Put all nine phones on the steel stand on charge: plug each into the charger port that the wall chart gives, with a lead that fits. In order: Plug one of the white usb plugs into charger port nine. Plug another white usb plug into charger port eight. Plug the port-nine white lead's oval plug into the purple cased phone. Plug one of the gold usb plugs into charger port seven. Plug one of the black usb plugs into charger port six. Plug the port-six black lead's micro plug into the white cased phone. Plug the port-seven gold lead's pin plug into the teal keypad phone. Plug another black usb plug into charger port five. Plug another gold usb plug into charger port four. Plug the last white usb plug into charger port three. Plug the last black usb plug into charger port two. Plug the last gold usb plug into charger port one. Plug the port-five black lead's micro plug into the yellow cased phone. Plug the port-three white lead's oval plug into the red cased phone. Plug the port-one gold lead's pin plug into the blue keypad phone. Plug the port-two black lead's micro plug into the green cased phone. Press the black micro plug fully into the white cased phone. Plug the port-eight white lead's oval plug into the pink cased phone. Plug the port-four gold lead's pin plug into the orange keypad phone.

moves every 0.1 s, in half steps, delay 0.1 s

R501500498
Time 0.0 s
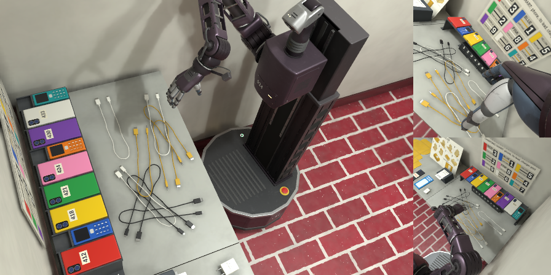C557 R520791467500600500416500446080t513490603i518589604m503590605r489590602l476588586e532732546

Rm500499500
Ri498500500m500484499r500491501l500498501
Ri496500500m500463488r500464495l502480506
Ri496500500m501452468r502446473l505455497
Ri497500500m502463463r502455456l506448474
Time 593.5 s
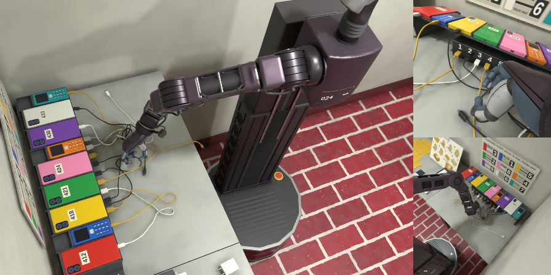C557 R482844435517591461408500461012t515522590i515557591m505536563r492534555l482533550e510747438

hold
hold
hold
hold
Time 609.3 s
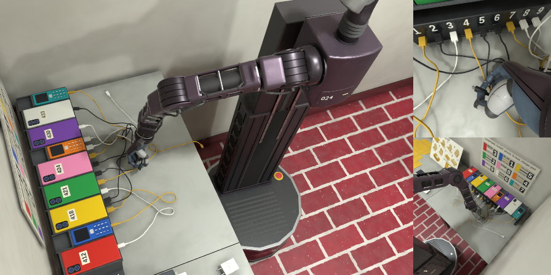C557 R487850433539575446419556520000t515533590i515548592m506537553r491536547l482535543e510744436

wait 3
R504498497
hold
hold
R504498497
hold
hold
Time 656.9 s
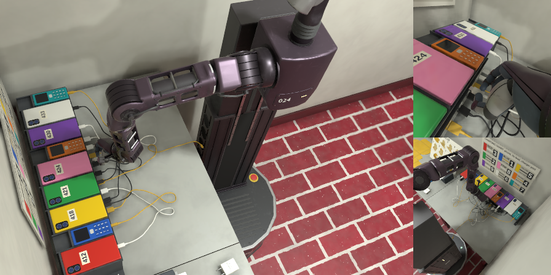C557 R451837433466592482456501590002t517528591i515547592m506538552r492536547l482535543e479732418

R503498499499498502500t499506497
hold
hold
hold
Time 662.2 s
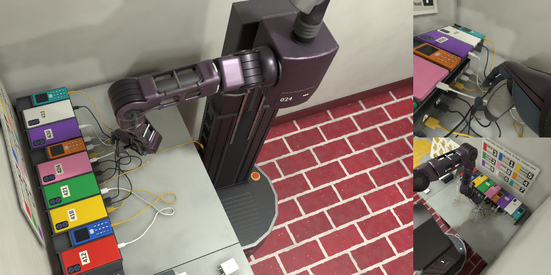C557 R465830441461591484460499592012t514522591i514557592m506536562r492534556l482533550e483727419

B476551497
B474555497
B474556497
B474555498
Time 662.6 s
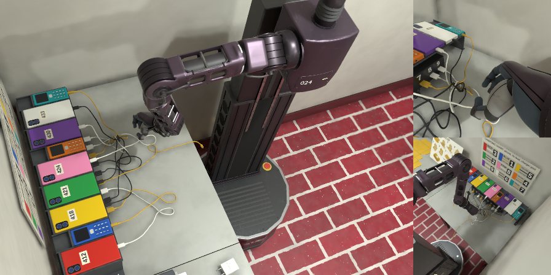C557 R483830459461591484461500592012t514522591i514557592m506536562r492534556l482532550e499727437

B476551498
B480544498
B485534498
B489523499
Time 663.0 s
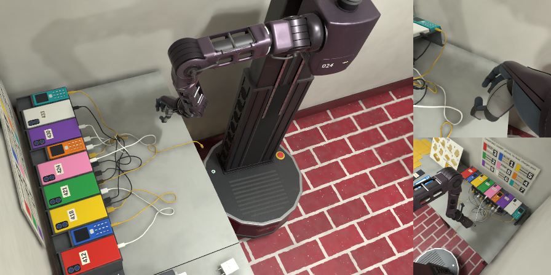C557 R500829478461590484462500592012t514522591i514557592m506536562r492534556l482532550e517727454

B494511499
hold
hold
hold
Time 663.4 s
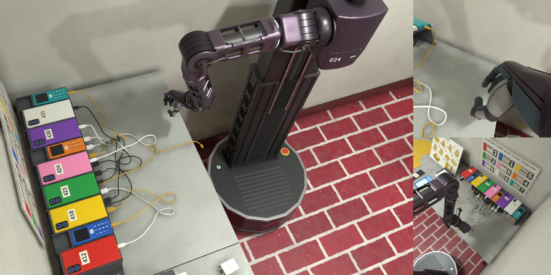C557 R505830483461591484462500593012t514522591i514557592m506536562r492534556l482532550e522727460

hold
hold
hold
hold
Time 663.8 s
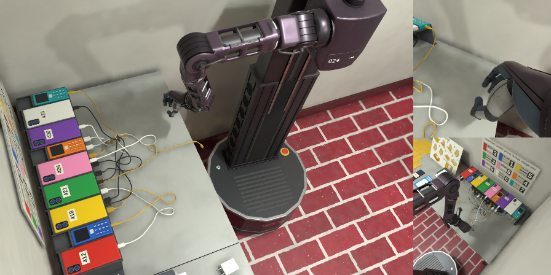C557 R505830482461591484462500593012t514522591i514557592m506536562r492534556l482532550e522727459

R505502498500492500500t500502500i500497500
R511502497500482500500t500502499i500497499
R513502498500472500500t501508498i502492497m500500498r500500498l500501498
R513504498500464500500t500502499i500497499m499500500r500500499l500501500
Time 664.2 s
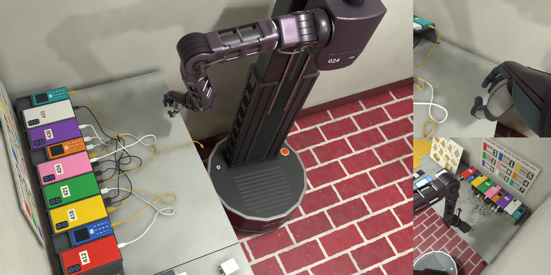C557 R505830482462591482457500590010t514523590i514555592m506536562r492534556l482532550e521728460

R513504498500460500500t501506498i501494498m500500498r500500498l500501498
R513504498500462500500t500497501i499503501m500500502r500500501l500500501
R514502496499462502500
R514502496499462502500i499504502
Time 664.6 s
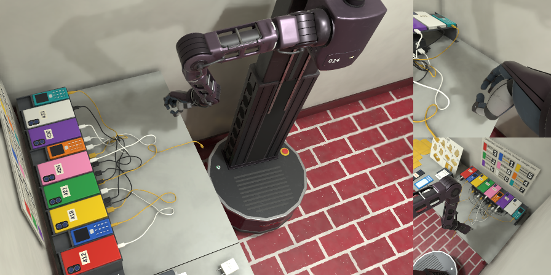C557 R508831481468591473435500576002t515528589i515550590m505536561r492534554l482533549e521731463

R514504496500460500500
R513504498500462500500
R511502497500462500500
R512502495500462500500
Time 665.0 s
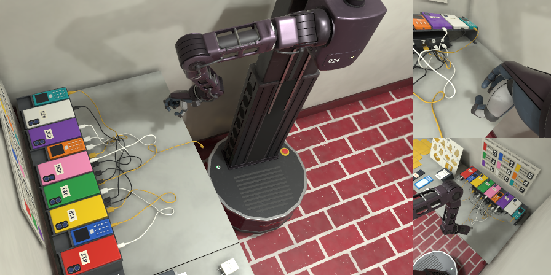C557 R510832480477591465416500555008t515524590i515554592m506536563r492534555l482533550e520735466

R513504498500462500500
R513504498499460502500
R512502495499460502500
R512502495500462500500
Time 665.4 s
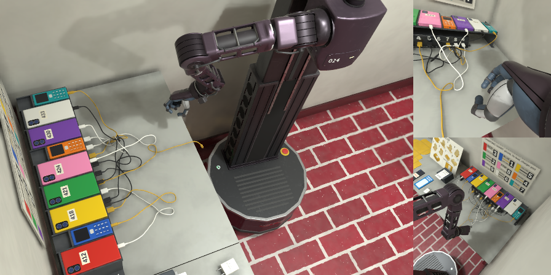C557 R513833479487591460404500530008t515524590i515554592m506536563r492534555l482533550e520737469

R512504495500462500500
R511504497500462500500
R512502495500462500500
R512502495500460500500
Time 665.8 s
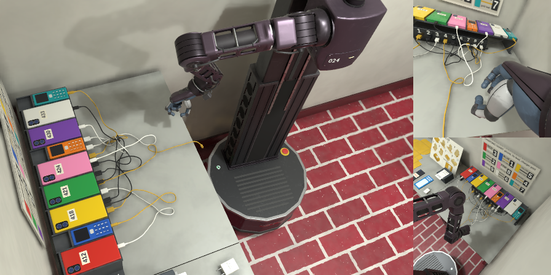C557 R515834478498591458400499503008t515524590i515554592m506536563r492534555l482533550e520739472

R514504496500460500500
R512504495500462500500
R511502497500462500500
R512502495500462500500
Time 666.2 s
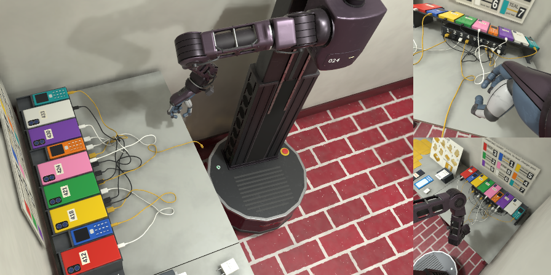C557 R517835478510591459403500475008t515524590i515554592m506536563r492534555l482533550e520740474

R512504495500462500500
R512504495500462500500
R512504495500462500500
R513504493500462500500
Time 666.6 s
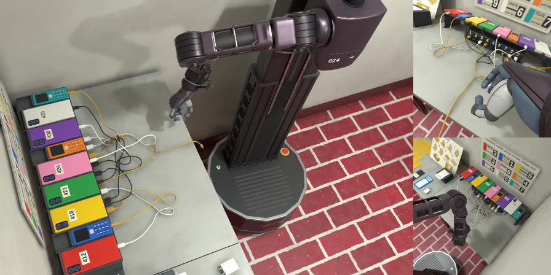C557 R520835477521591464414500449008t515524590i515554592m506536563r492534555l482533550e519741475

R513504493500462500500
R513504493500462500500
R512504495500462500500
R512504495500462500500
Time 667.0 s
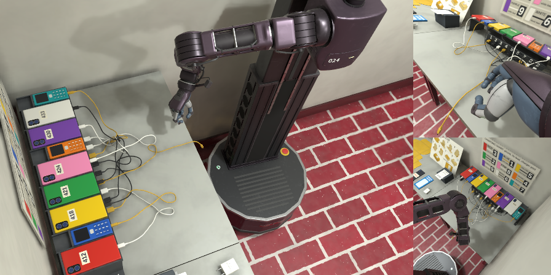C557 R522837476530591471431500428008t515524590i515554592m506536563r492534555l482533550e520741475

R513504493500460500500
R513504493500462500500
R513504493500462500500
R513506493500462500500
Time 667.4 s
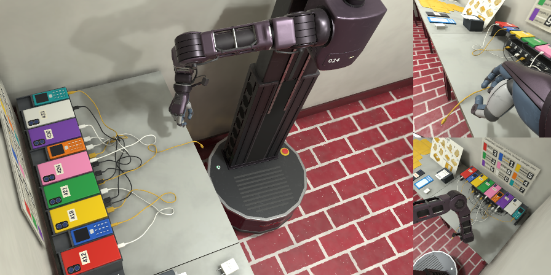C557 R524838475537591480454499411008t515524590i515554592m506536563r492534555l482533550e520742475

R513506493500462500500
R513506493502462501500
R513506493502462501500
R513506493500462500500
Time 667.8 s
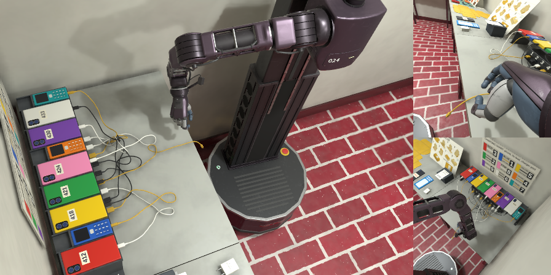C557 R527839475541591491480500402008t515524590i515554592m506536563r492534555l482533550e520742474

R513508493500462500500
R514508494500462500500
R514508494500466500500
R512508495500472500500
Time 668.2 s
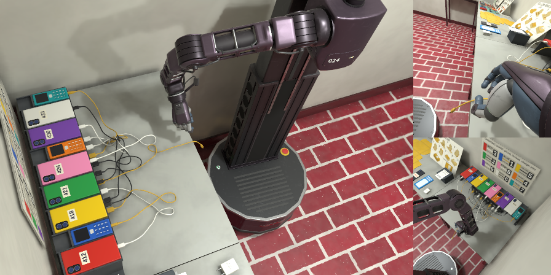C557 R529841474542591503507500400008t515524590i515554592m506536563r492534555l482533550e520742473

R512510495500480500500
R513510493500488500500
R509506496500494500500
hold
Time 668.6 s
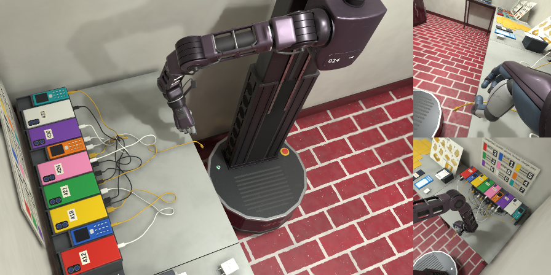C557 R531843473541591509523500403008t515524590i515554592m506536563r492534555l482533550e520744473

hold
R503512490502496501500
R502528483502492501500
R501546480500488500500
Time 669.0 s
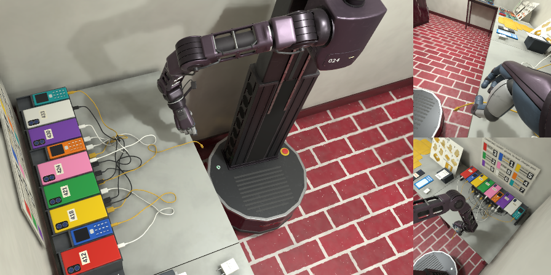C557 R532844473541591510524500403008t515524590i515554592m506536563r492534555l482533550e521744473

R502556483500488500500
R504554488502490501500
R503544495501494503500
R502534496
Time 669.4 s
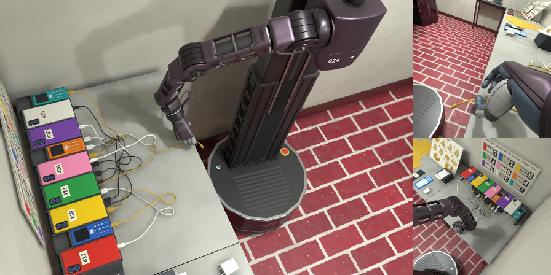C557 R531855470541590514532500405008t515524590i515554592m506536563r492534555l482533550e524754476

R504526497
R501518498500500500500
R502512501
hold
